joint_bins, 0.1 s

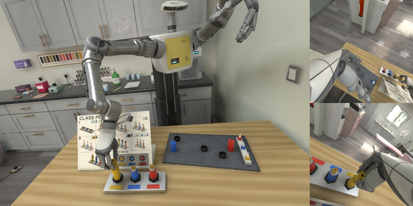R joints 72 88 -115 76 -110 24 -107, 552 -683 114, 0 1 -100, 73 -68 -1, 20, tips 16 33 134, 26 69 135, 7 68 135, -11 44 66. L joints 111 2 -31 32 71 -101 80, 693 -204 586, -42 -54 -73, -79 -17 59, 104, tips 9 10 133, 25 -112 135, 6 -113 135, -11 -113 131. Torso joints 894. Base. Camera 1109 -708 593, -83 38 -40, 46 88 -12

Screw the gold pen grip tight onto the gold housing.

129 122 131 125 130 155 156 12 127 128 128 128 128 128 128 128 128 128 128 127 128 128 128 128 128 128 128 255 128 128 128 128 128 128 128 128 128 128 128 128 128 128 128 128
